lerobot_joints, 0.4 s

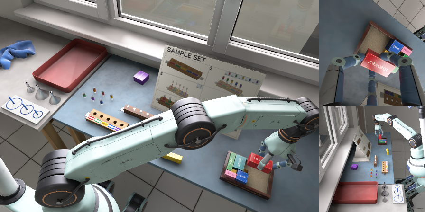R joints 54 56 40 1 84 -145, 340 -549 87, -18 2 -98, 0 100 2, 42, tips 0 -28 146, 27 15 146, -25 14 147. Torso joints 153. Base. Camera -130 -317 830, 57 24 -78, 41 -91 2
{"j1.pos": 54.4, "j2.pos": 56.3, "j3.pos": 39.9, "j4.pos": 1.3, "j5.pos": 84.2, "j6.pos": -144.7, "grip.pos": 30, "thumb_x.pos": 0.0, "thumb_y.pos": -28.2, "thumb_z.pos": 146.4, "index_x.pos": 26.6, "index_y.pos": 15.3, "index_z.pos": 146.4, "middle_x.pos": -24.9, "middle_y.pos": 14.4, "middle_z.pos": 146.7, "t1.pos": 153.0, "forward.pos": 0.0, "left.pos": 0.0, "turn_left.pos": 0.0}

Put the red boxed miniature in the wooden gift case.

{"j1.pos": 54.3, "j2.pos": 56.4, "j3.pos": 40.7, "j4.pos": 1.3, "j5.pos": 83.1, "j6.pos": -144.4, "grip.pos": 19, "thumb_x.pos": 0.0, "thumb_y.pos": -25.1, "thumb_z.pos": 145.5, "index_x.pos": 19.8, "index_y.pos": 12.8, "index_z.pos": 144.4, "middle_x.pos": -17.9, "middle_y.pos": 13.3, "middle_z.pos": 144.7, "t1.pos": 153.0, "forward.pos": 0.0, "left.pos": 0.0, "turn_left.pos": 0.0}
